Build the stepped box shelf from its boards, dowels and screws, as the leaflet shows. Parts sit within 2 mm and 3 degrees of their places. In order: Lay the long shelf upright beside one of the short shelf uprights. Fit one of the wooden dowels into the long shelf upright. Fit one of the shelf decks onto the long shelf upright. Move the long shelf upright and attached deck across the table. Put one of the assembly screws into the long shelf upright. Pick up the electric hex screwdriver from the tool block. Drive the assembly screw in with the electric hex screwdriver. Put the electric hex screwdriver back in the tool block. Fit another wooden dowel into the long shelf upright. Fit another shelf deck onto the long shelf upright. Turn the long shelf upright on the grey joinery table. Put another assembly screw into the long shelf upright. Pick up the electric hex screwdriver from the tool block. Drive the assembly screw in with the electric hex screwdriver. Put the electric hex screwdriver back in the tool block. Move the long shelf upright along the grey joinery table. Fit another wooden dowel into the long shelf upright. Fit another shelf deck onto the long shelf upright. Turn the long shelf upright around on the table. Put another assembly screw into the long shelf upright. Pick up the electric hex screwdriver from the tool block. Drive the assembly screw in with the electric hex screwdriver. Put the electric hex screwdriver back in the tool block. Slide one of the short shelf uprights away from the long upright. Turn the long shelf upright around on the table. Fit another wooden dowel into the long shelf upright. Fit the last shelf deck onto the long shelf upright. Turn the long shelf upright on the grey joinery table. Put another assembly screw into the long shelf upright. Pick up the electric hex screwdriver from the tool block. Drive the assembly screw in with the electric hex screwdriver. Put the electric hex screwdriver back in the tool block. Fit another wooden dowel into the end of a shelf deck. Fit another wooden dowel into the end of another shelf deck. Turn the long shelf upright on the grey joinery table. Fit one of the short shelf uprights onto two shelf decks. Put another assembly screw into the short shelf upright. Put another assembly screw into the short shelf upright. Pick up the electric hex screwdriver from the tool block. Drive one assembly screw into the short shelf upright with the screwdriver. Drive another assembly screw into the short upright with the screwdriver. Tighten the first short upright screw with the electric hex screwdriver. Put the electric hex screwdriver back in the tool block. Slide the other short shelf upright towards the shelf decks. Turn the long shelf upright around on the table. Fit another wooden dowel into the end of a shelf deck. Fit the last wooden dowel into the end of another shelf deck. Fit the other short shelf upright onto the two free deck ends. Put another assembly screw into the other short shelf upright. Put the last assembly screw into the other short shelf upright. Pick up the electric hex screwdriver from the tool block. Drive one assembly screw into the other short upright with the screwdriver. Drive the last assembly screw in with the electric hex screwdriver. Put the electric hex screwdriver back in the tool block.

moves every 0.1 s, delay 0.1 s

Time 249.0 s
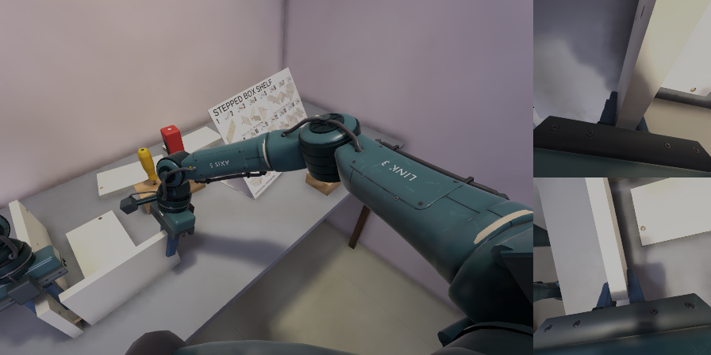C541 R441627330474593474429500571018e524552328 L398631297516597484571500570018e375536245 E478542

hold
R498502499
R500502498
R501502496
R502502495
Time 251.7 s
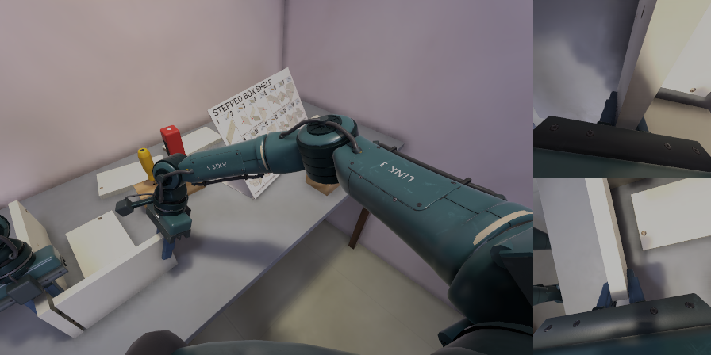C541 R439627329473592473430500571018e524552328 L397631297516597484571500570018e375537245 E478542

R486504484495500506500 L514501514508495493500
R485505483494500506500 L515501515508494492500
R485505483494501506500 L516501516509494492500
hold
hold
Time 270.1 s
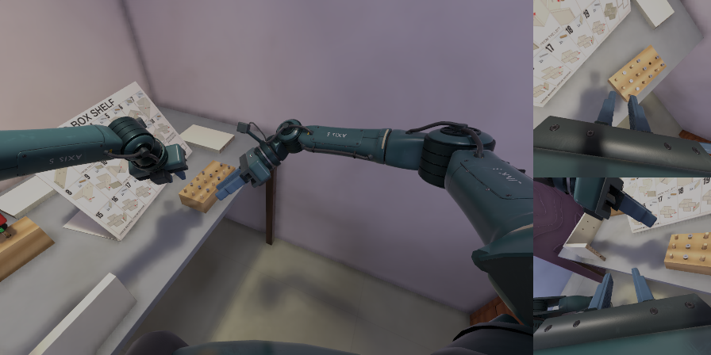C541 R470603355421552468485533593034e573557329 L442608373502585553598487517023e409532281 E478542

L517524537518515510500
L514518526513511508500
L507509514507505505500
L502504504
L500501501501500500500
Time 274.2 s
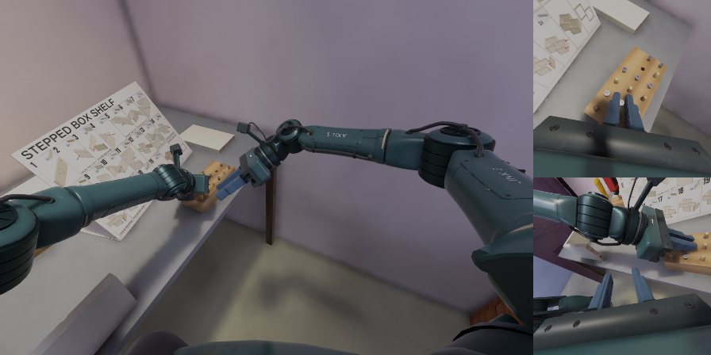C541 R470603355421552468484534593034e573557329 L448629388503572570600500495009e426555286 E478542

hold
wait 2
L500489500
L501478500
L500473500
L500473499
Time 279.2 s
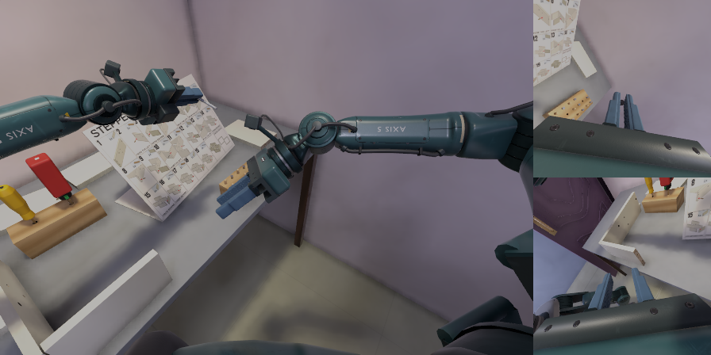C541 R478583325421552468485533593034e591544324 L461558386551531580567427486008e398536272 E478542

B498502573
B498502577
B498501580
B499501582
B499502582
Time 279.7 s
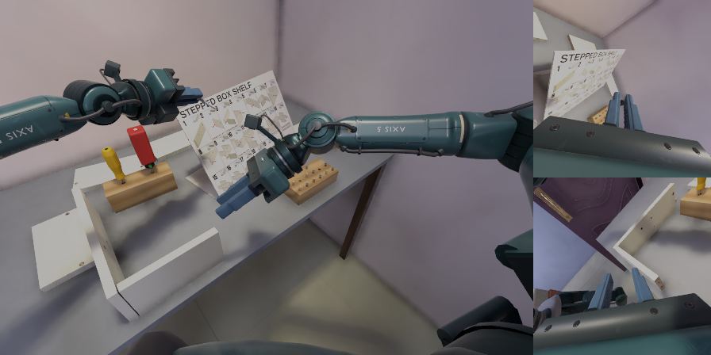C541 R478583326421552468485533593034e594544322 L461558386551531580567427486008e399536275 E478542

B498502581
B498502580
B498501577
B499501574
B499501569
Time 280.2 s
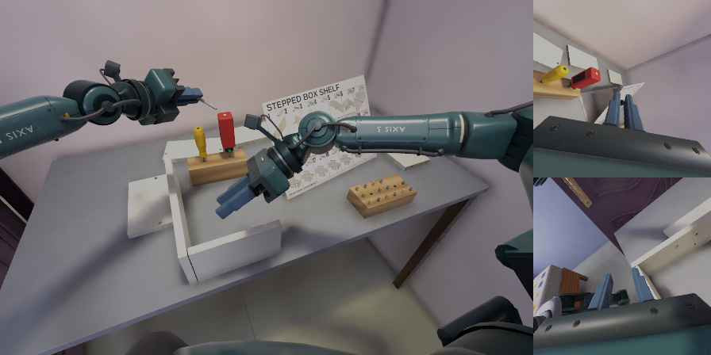C541 R478583326421552468485533593034e594544322 L461558386551531580567427486008e399536275 E478542

B499502564
B499502557
B499501551
B499501543
B499501535
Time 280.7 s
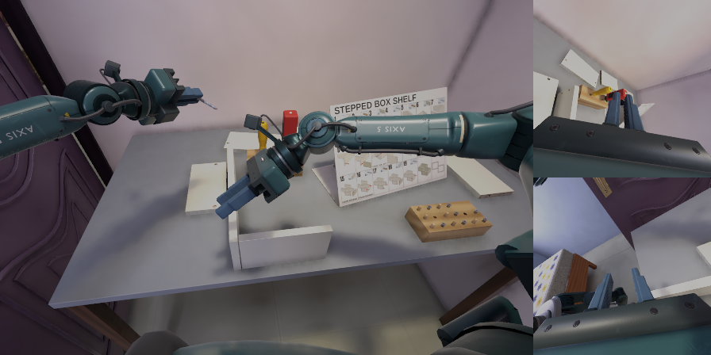C541 R478583325421552468485533593034e594544322 L461558386551531580567427486008e399536275 E478542

B499500526
B500500518
B500500509
hold
hold
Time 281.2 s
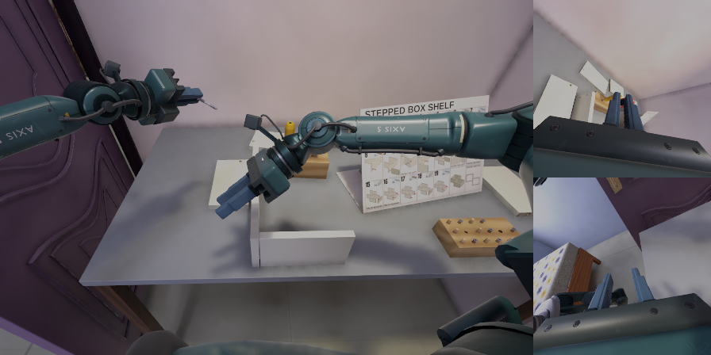C541 R478583326421552468485533593034e593544322 L461558386551531580567427486008e399536275 E478542

R508512504504500492506 L497515493492498496500
R516525508509500484500 L492531485484496491500
R522529507513500477500 L490543479477495487500
R527527504515500473500 L492550476472494485500
R533522504516500471500 L496552475470493485500
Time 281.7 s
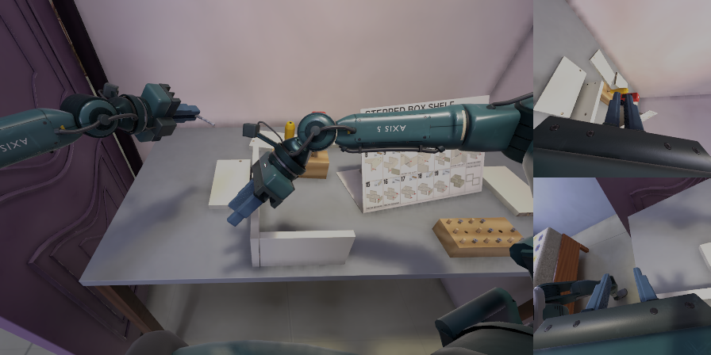C541 R483590328430567474489527596040e593539323 L459567382550539577560420501008e396538273 E478542

R537518505516500471500e491477504 L499551475470493486500
R535513506513500476500e495482502 L501549474469492486500
R530509506509500483500e497489500 L503547474469492486500
R518505505505500490500e499494500 L507544474469492487500
R507502502 L511542473469492488500
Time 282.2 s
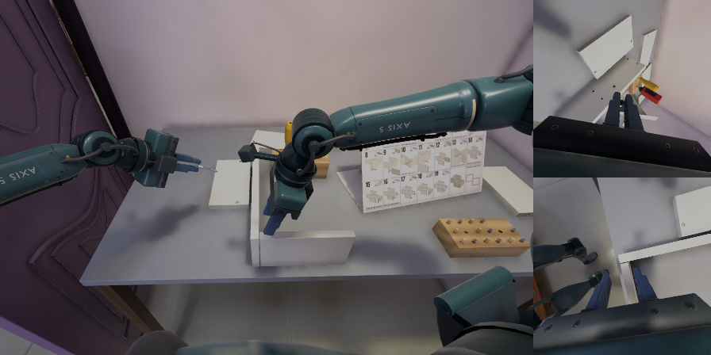C541 R502601331472596498497502600040e590530324 L458597366556563553530424558008e395546271 E478542

L514539471469492489500
L516536470468492489500
L518532469468493490500
L519529468469493491500
L517522472475494494500
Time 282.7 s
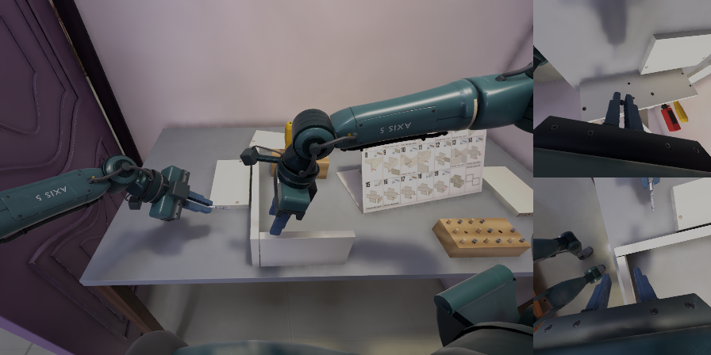C541 R503601331475597499497500600040e590529324 L466617350566572521505468594008e400554274 E478542

L513515479482496496500
L507507489490499497500
L502503497496500499500
hold
hold
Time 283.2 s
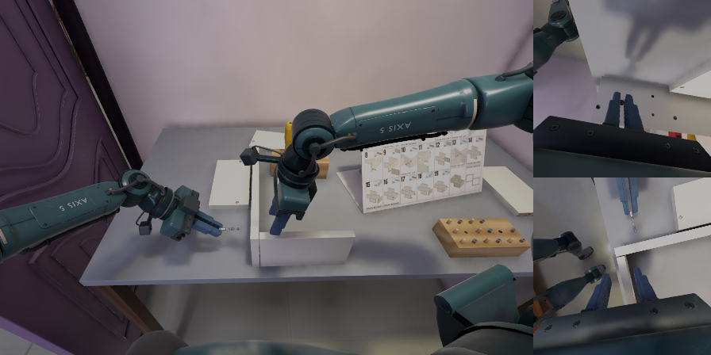C541 R503601331475597499497500600040e590529324 L471624341570571504498496600008e404558275 E478542

hold
hold
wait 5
R500510501
R501521502499500500500
R501531502
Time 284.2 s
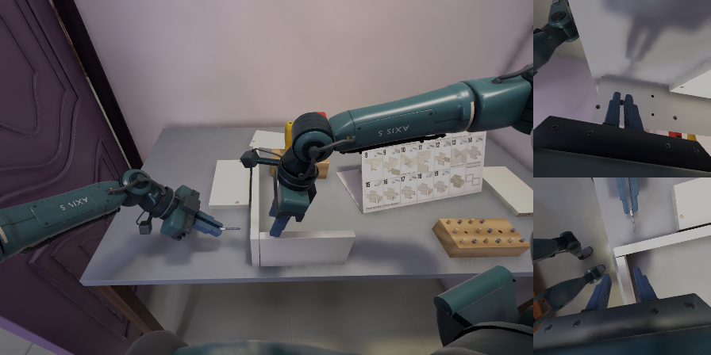C541 R503603332475597499497500600040e589530324 L471624341570571504498496600008e404558276 E478542

R500536501
R500534500
R500528500e492509504
R500516500
hold
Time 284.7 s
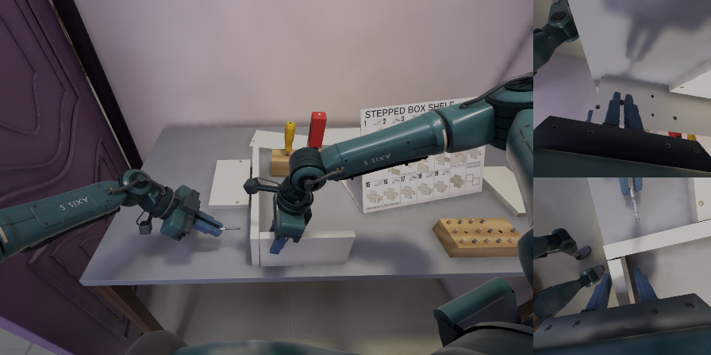C541 R503621332476597498497501600040e586537326 L471624341570571504498496600008e404557275 E478542

hold
hold
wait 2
R500500500500500500460
hold
hold
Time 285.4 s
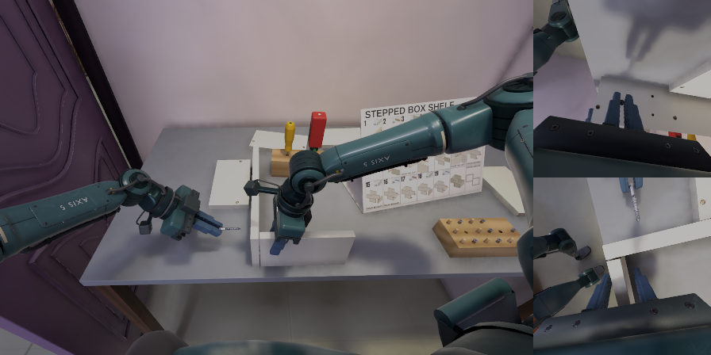C541 R504621332475597498497501600035e586537326 L471624341570571504498496600008e404558275 E478542

hold
R500500500
hold
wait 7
L503500489
L506500479
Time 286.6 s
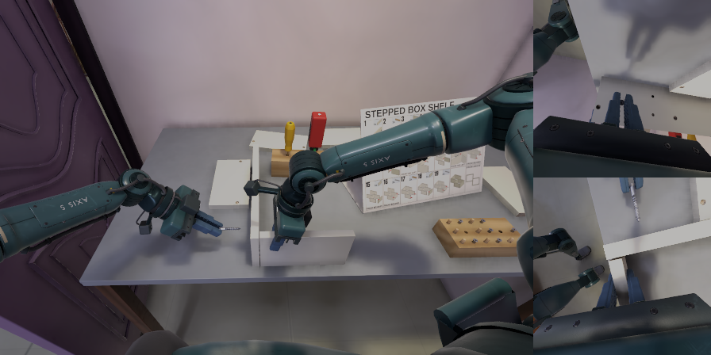C541 R504621332475597498497501600018e586537326 L471624341570571504498496600008e404558275 E478542

L506499476499499500500
L507499478
L509500485
L510499492
L510500497
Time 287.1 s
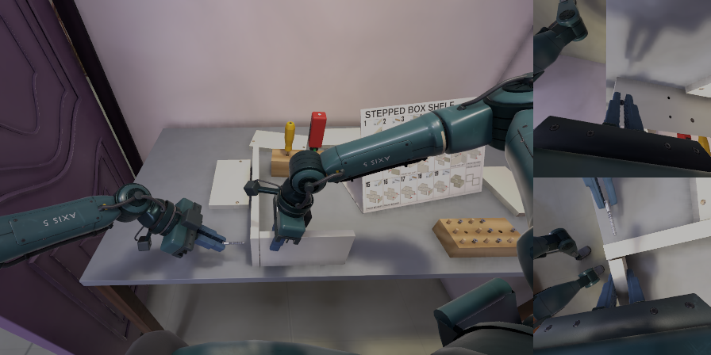C541 R504621332475597498497501600018e586537326 L475624331570571505497497600008e398555272 E478542

L509500499
L506500500
hold
hold
hold
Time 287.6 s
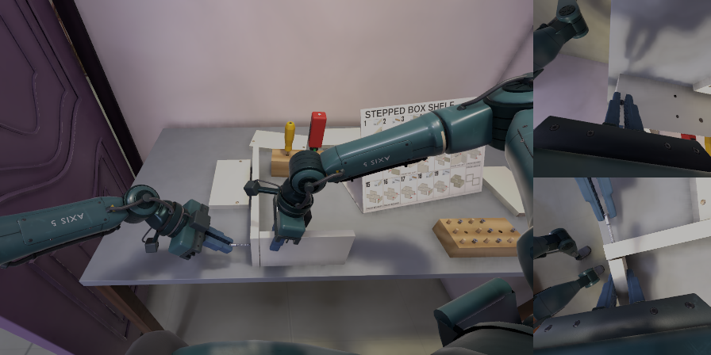C541 R504621332475597498497501600018e586537326 L479624330570571504497497600008e399555273 E478542

L502500500
R499500500 L504500500
L506500500
L506500500500500499500
R498500500500500501500 L509500500
L510500500
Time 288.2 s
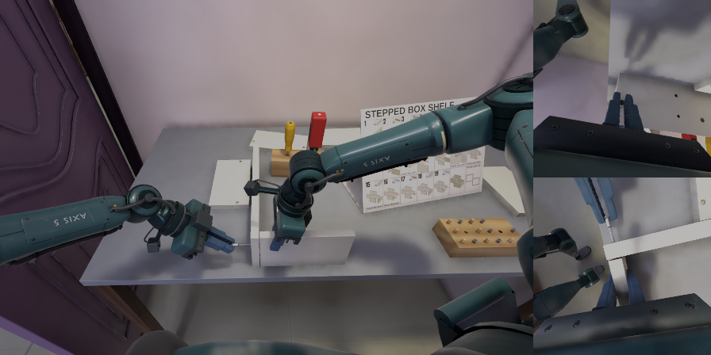C541 R504621332475597498497501600018e586537326 L480624330570571504497497600008e400555273 E478542

R498500500 L508501500
R498500500 L505500500
L503500500
hold
hold
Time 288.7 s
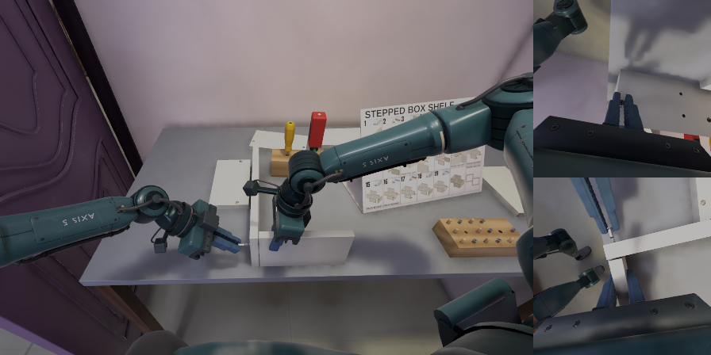C541 R503621332475597498497501600018e585537327 L484624330570571504497497600008e402555274 E478542

R500500501
R501500501500500500522 L501500500500500500514
hold
R501500500
L499500500
hold
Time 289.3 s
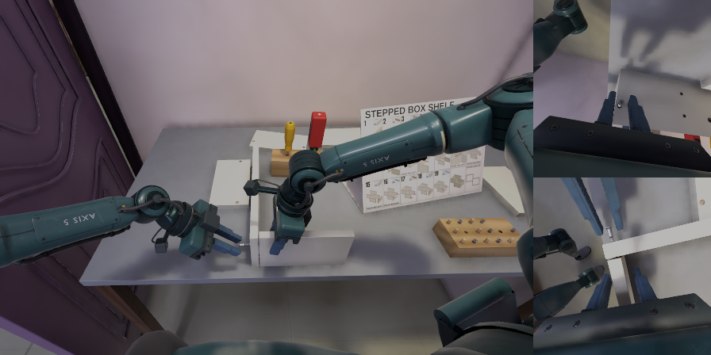C541 R503621332475597498497501600039e586537326 L484624330570571504497497600022e402555274 E478542

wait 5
R500498500 L499499500
R500485500 L492497500
R500470500 L484493500
R500457500 L481486500
R500451500 L483480499
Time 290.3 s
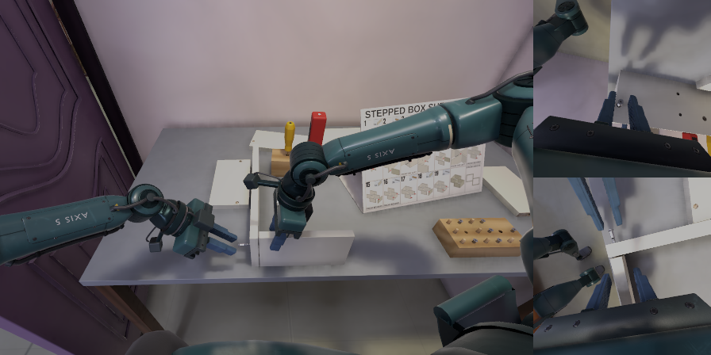C541 R504617332475597498497501600040e587534325 L481623330570571504497497600022e399554273 E478542

R500457500 L486480499
R500468500e503485496 L490484500
R499483500 L495491500
hold
hold
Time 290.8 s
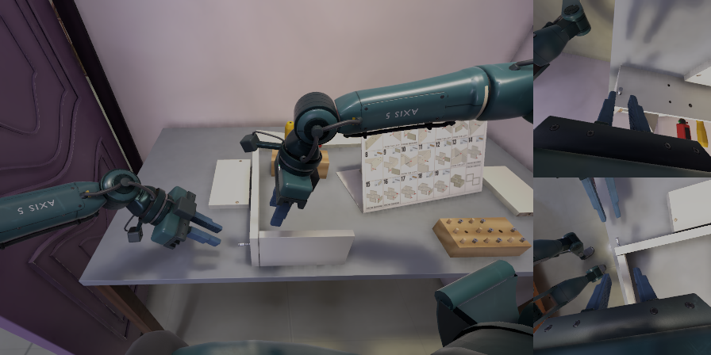C541 R504595332475597499497501600040e591526323 L474614330570571505497497600022e394549270 E478542

hold
hold
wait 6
L496489493
L492477484
L487468475
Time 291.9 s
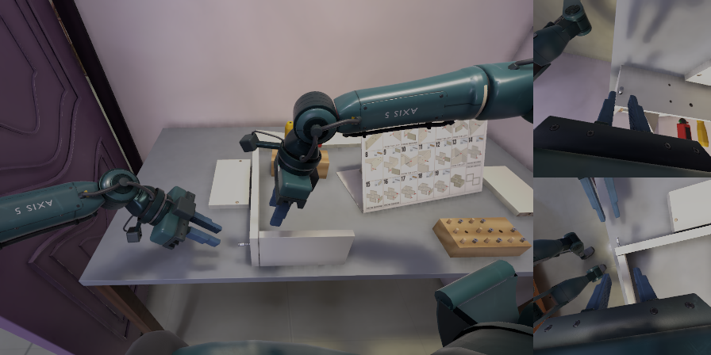C541 R504595332475597498497501600040e591526323 L474613329570571504497497600022e393548269 E478542

L484465468
L482466463
L482471461
L484480466
L488488475
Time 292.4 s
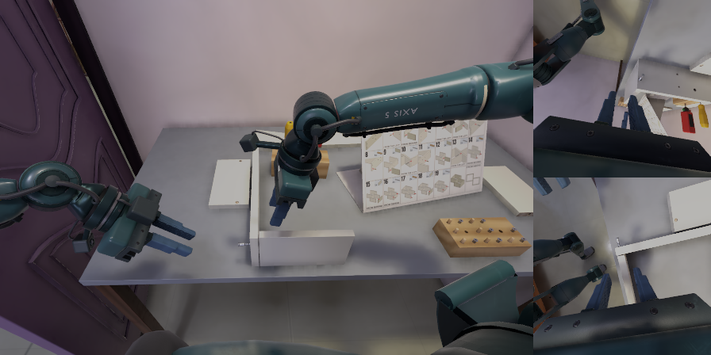C541 R504595332475597498497501600040e591526323 L466596314570571505496497600022e380536254 E478542

L494495487499501500500
L498498496
hold
L500500500
hold
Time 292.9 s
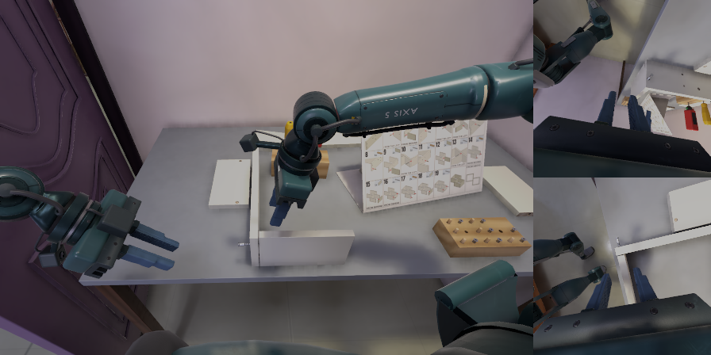C541 R504595332475597498497501600040e591526323 L462591305570571504497497600022e376534247 E478542

B500497493
B500492481
B500485466
B500480453
B500476442
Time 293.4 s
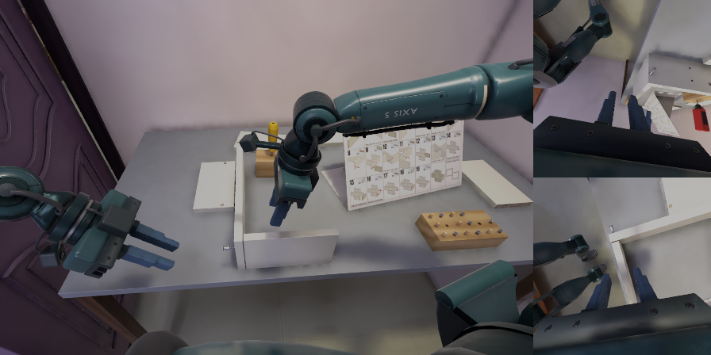C541 R504595332476597498497501600040e588526324 L462591305571571504497497600022e375534244 E478542

B500473435
B500470429
B499469426
B499469426
B499470429
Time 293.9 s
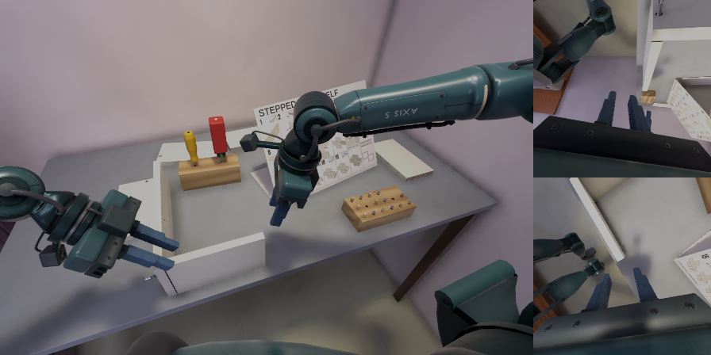C541 R504595332475597498497501600040e591526323 L462591305571571504497498600022e376534247 E478542

B500472434
B500476443
B500481454
B500486466
B500492479
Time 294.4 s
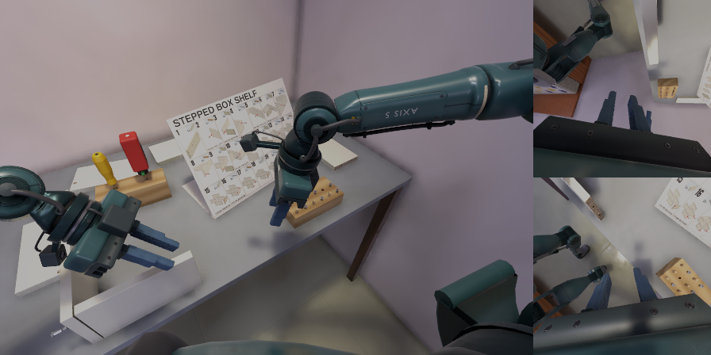C541 R503595332475597498497501600040e588526324 L462591305570571504497498600022e375534245 E478542

hold
hold
L497501505506505504540 B500500500
L496501511513511509540
L492502517518515514540
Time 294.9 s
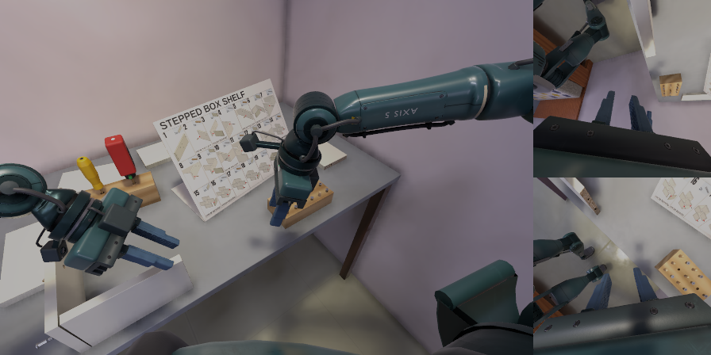C541 R504595332475597498497501600040e591526323 L461592306568573505503491600031e377533248 E478542

L486504520521517517534
L481506522522517519500
L477507523523517520500
L473508525523516521500
L469508527522514522500
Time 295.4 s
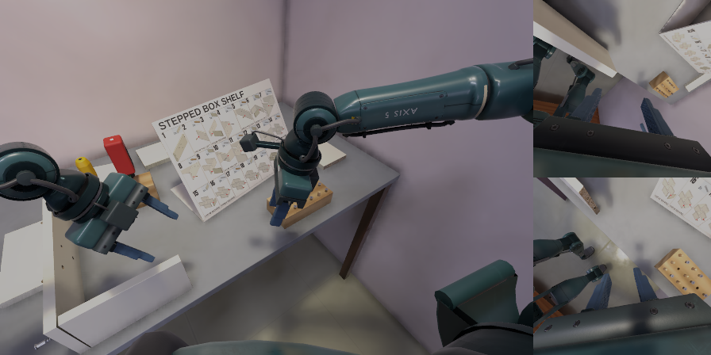C541 R504595332475597498497501600040e590526323 L452594317543588519541462583070e380528252 E478542

L466509529522512523500
L464508532522511524500e504490503
L462508534521509526500
L461506537520507527500
L462505541518504529500
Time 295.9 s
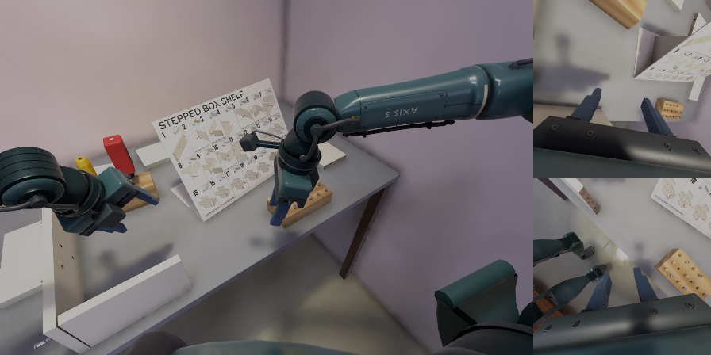C541 R504595332475597498497501600040e591526323 L432599334510587549575462554070e382523254 E478542

L463504543517501530500e515504522
L469499543517498530500e520507527
L474495540516496529500e523509528
L482493530513495524500
L488493520510496517500
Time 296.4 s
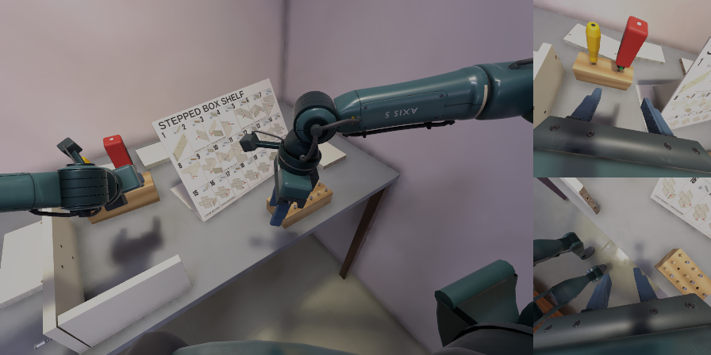C541 R504595332475597498497501600040e591526323 L416599355471566570588490546070e390526266 E478542

L494496509506497509500
hold
L500500500
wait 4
L501500500
hold
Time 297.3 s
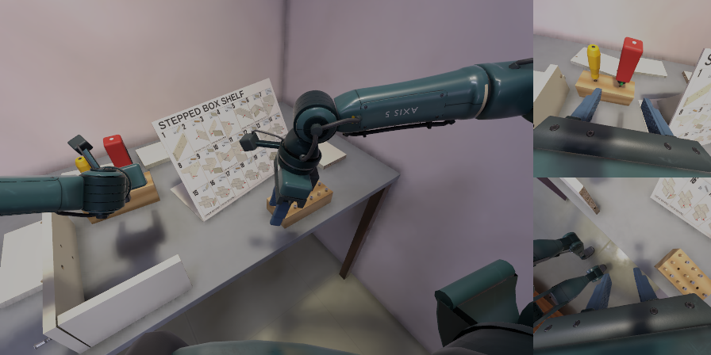C541 R504595332475597498497501600040e591526323 L413597360459553574587500549070e395528271 E478542

hold
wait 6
L494506511
L488512523
L485516531e513516513
L484516534500500501500e517517515
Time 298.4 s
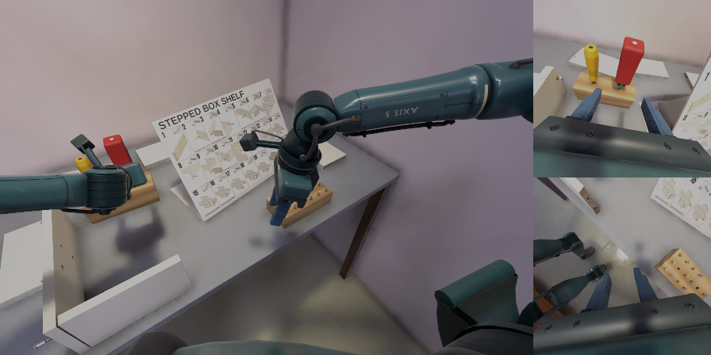C541 R504595332475597498497501600040e591526323 L411599365459553574587500549070e396531272 E478542

L484512532e517514513
L485508528500500500500
L486504525
L487502523
L488501522
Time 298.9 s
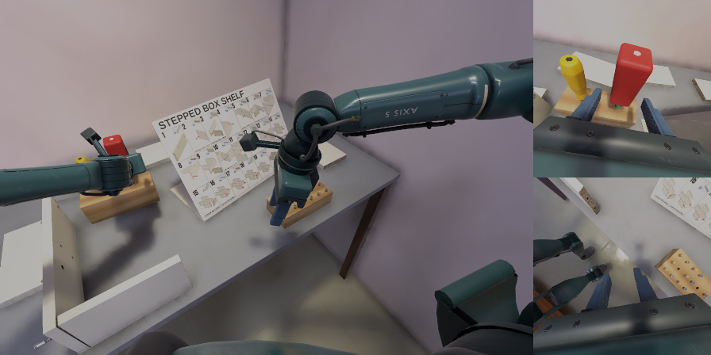C541 R504595332475597498497501600040e591526323 L402605381458553574587501549070e405538279 E478542

L490500520
L494500512
hold
hold
hold
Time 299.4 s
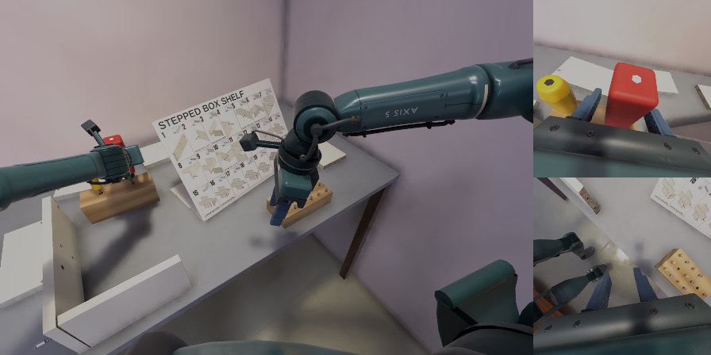C541 R504595332475597498497501600040e591526323 L398605389458553574587500549070e410543282 E478542

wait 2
L500500500500500500460
L500500500500500500460
L500500500500500500460
L500500500500500500460
L500500500500500500460
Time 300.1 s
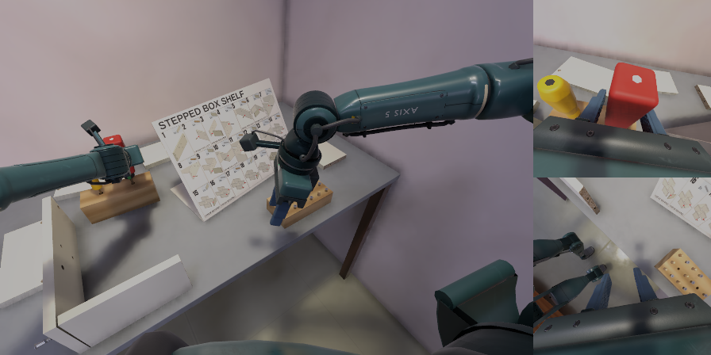C541 R504595332475597498497501600040e591526323 L398605389458553574587500549050e410543282 E478542

L500500500500500500460
L500500500500500500490
L500500500500500500490
L500500500500500500490
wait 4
L500488500
L500476500
L500467500
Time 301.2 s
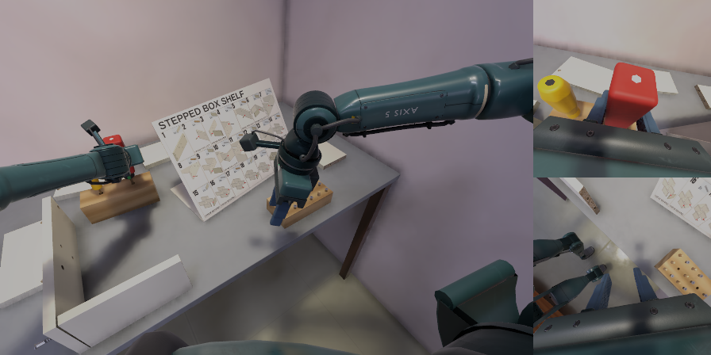C541 R504595332475597498497501600040e591526323 L398604389458553574587501549042e410542281 E478542

L500467500e496477498
L501468500
L503470497
L512478486
L524485475500501500500
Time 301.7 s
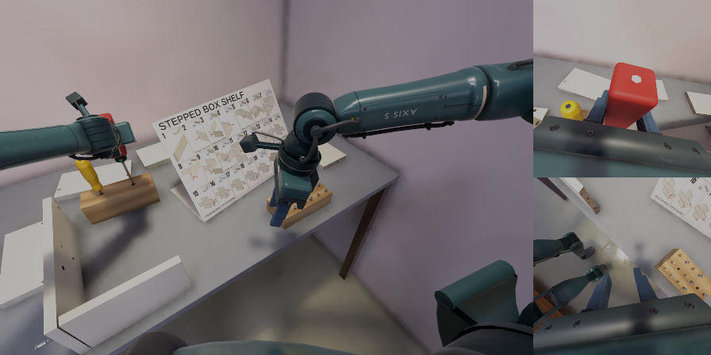C541 R504595332475597498497501600040e591526323 L398588388458553574587500549042e406531279 E478542

L539492472500503500500
L550496475500505500500e501485498
L556498478500505500500e508487502
L557498479500505500500e510491504
L556498479500506499500e512494506
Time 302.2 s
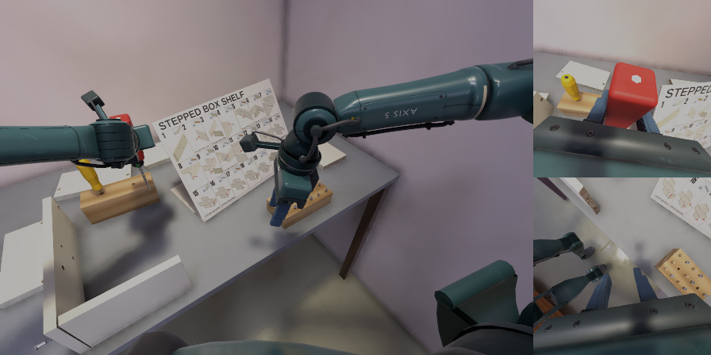C541 R504595332475597498497501600040e591526323 L420583375462553576590501544042e404522276 E478542

L553499480500506499500e514494507
L545499483500505500500
L532499488500503500500
L517499494
hold
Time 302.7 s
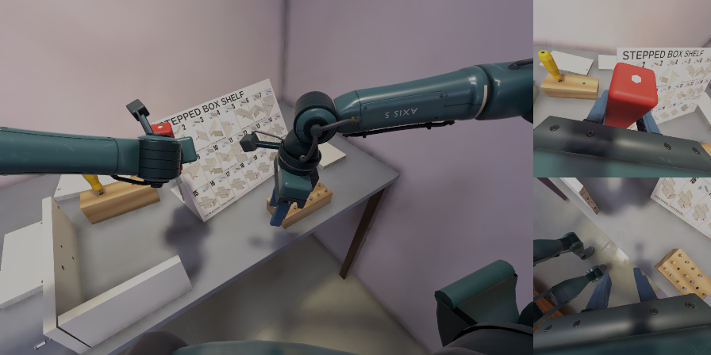C541 R504595332475597498497501600040e590526323 L444583366470553579593500536042e410520279 E478542

hold
hold
hold
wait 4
L499487494501501498500
L497473488501502497500
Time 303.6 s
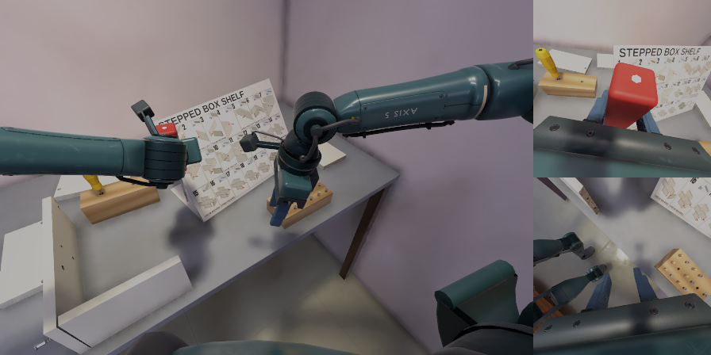C541 R504595332475597498497501600040e591526323 L446583365470553579594500535042e411520280 E478542

L495460484502502495500e480475479
L495453483503502493500e478473474
L495447487504503491500e476476471
L496446494505504489500e478481472
L499448509508506485500e481491478
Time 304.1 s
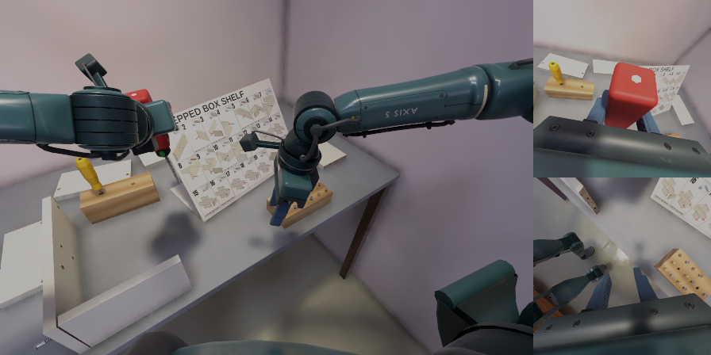C541 R504595332475597498497501600040e591526323 L443559358481552583594486530042e400508268 E478542

L503451524511508483500e486502488
L507453531514509483500e491509496
L510455529516508484500e495512501
L509462517513506488500e496508500
L506470504509504492500e496503498
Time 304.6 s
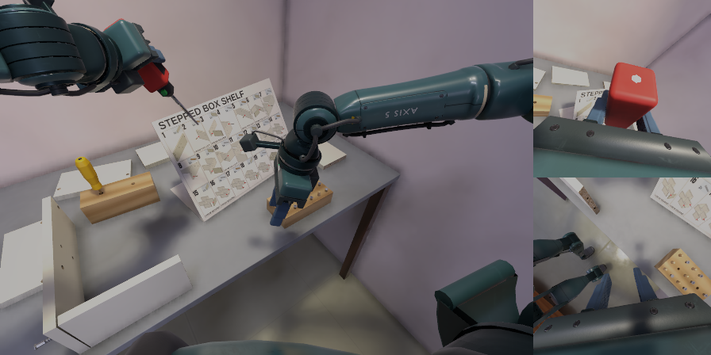C541 R504595332475597498497501600040e591526323 L447534370507533594588454510042e394509263 E478542

L503483499
L502494499502501499500
hold
hold
B500500501
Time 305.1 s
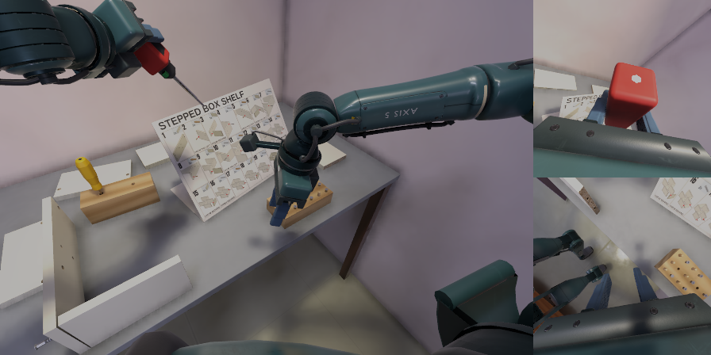C541 R504595332475597498497501600040e591526323 L448528371511527596586449505042e392510262 E478542

B500503508
B500507522
B500512538
B499516551
B499520561
